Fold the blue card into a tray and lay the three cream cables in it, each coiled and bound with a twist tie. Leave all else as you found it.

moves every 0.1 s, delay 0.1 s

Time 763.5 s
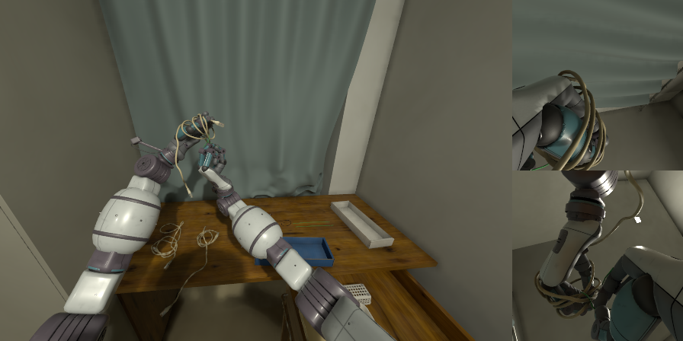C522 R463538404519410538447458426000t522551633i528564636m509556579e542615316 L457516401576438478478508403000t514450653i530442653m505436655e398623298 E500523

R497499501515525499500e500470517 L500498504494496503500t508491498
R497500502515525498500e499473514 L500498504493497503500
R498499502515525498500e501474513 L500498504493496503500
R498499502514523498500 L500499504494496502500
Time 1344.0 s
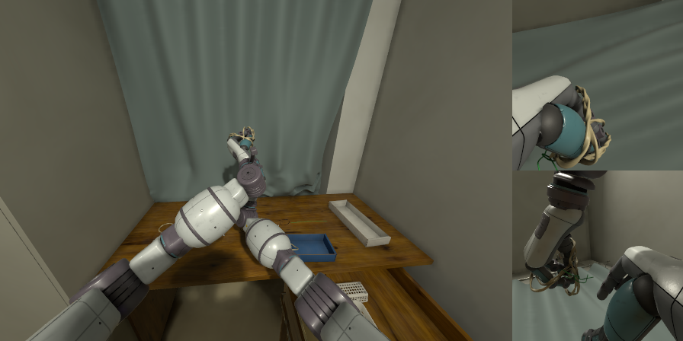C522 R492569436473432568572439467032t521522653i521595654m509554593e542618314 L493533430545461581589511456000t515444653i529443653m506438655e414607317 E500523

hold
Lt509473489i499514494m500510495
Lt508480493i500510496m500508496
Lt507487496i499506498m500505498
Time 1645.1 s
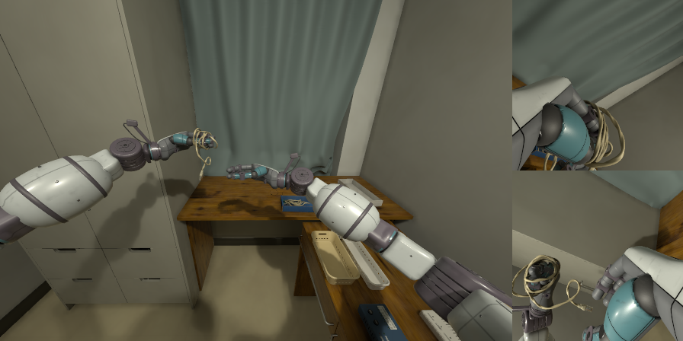C522 R479565397409491459458515590044t521526653i530590654m506590655e610598310 L457537404600500491491500400000t522447653i532435656m507445651e350571285 E500523

hold
hold
hold
hold
R495500498502506496500t500503500i500498500m500498500
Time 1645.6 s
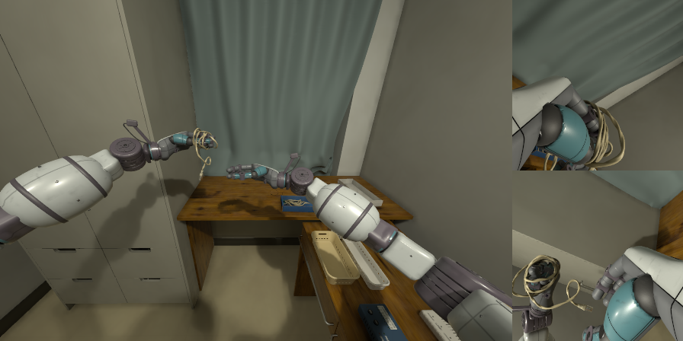C522 R479565397409491459458515590044t521526653i530590654m506590655e610598310 L457537404600500491491500400000t522447653i532435656m507445651e350571285 E500523

R489500495504512492500t500505500i500495500m500495500
R487499493506515491500
R488500493506515491500i500499500m500499500e526443504
R491501495505512492500t500508498i500496499m500498499e520444505
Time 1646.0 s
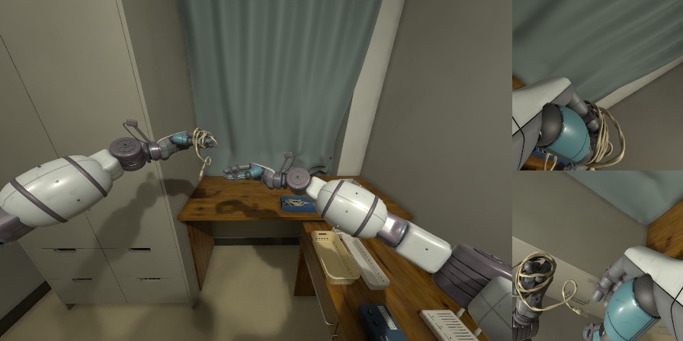C522 R475565396404501472472514595036t521530653i530586654m506586655e616588310 L457537404600500491491500400000t522447653i532435656m507445651e350571285 E500523

R494500497503508495500t500501500i500499500m500499500e512451505 L500500500
R495502497502505496500t500499500m500499500e507465503
R495500496502505496500e503479502
R495500496502506496500e500491502
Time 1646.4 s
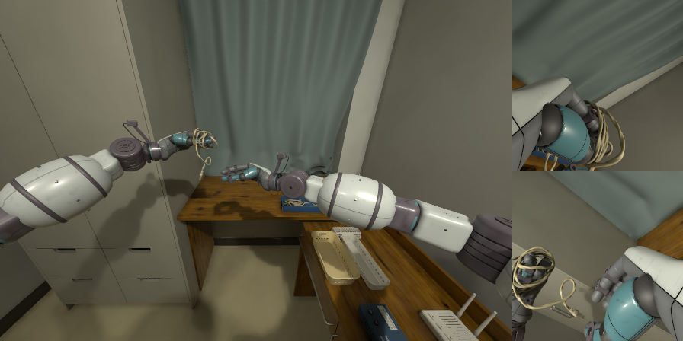C522 R472566395402511486487509599033t521532653i530585654m506585654e622569311 L457537404600500491491500400000t522447653i532435656m507445651e350571285 E500523

R492500496503508494500e495516501 Le499497499
R488499495505511492500e486539501
R486499496505513492500e481544502
R485499498505513494500e478535505
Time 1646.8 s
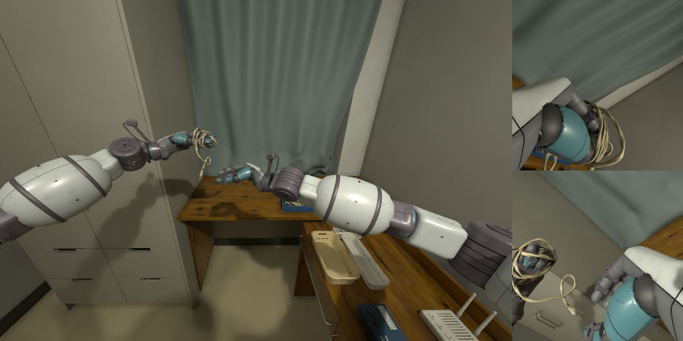C522 R468567393402520499500505600034t521531653i530585654m506585654e620573312 L457536404600500491491500400000t522447653i532435656m507445651e350571285 E500523

R484499499504511495500e478523507
R484500499503509495500e478516508
R484499500503507496500e479510509
R483500502502504498500
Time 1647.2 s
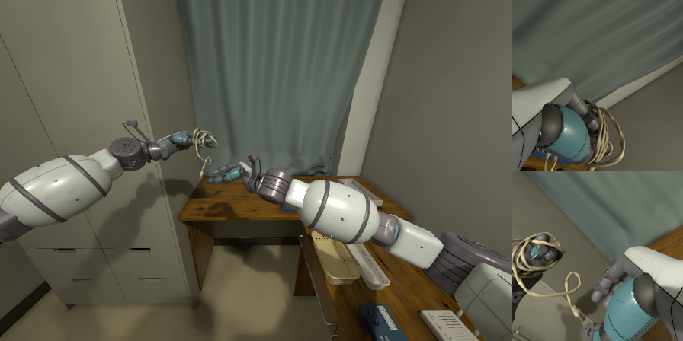C522 R462566393405527515515499599034t521531653i530585654m506585654e612584315 L457536404600500491491500400000t522447653i532435656m507445651e350571285 E500523

R482500504501502499500
R482499504
R482499504
R484499505e484499508
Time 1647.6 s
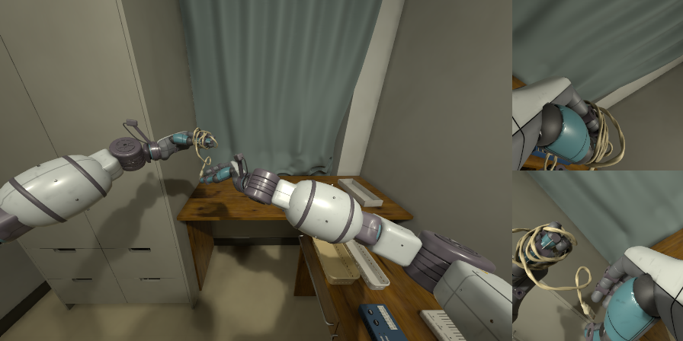C522 R455566395406529518518497598034t521531653i530585654m506585654e604586318 L457536404600500491491500400000t522447653i532435656m507445651e350571285 E500523

R488499503e489498506
hold
hold
hold
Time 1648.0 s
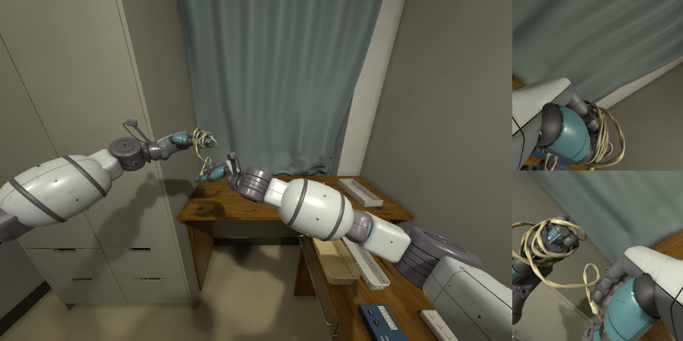C522 R451566396406529518518497598034t521531653i530585654m506585654e599586320 L457536404600500491491500400000t522447653i532435656m507445651e350571285 E500523

R500500500
hold
Rt500502500i500498500m500498500
Rt500504500i500496500m500495500
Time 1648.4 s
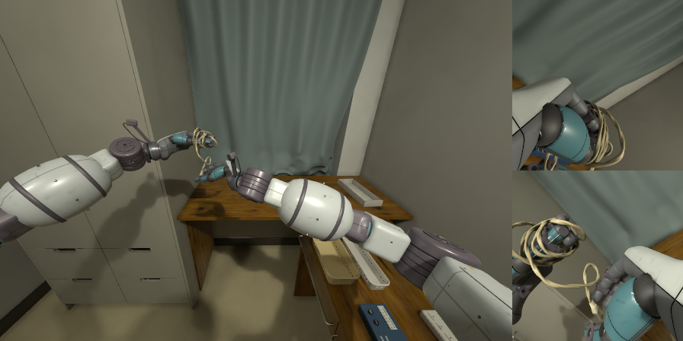C522 R451566396406528518518497598034t521531653i530585654m506585654e599586320 L457536404600500491491500400000t522447653i532435656m507445651e350571285 E500523

Rt500504500i500496500
Rt500504500i500496500m500495500
Rt500503500i500496500m500495500
Rt500503500i500496500m500495500
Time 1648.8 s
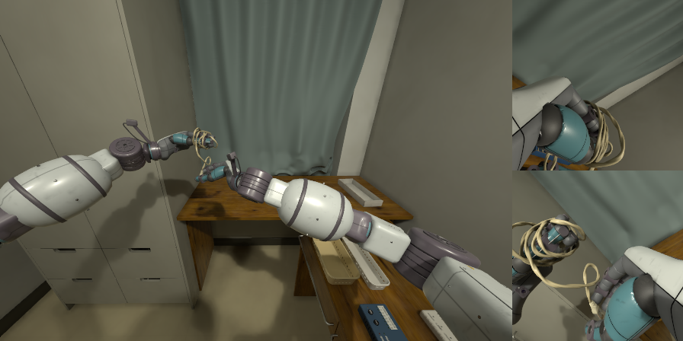C522 R451566396406528518518497598024t522536653i530580654m506579654e599586320 L457536404600500491491500400000t522447653i532435656m507445651e350571285 E500523

Rt500503500i500495500m500495500
Rt500504500i500495500m500495500
Rt500504500i500495500m500495500
Rt500504500i500495500m500495500
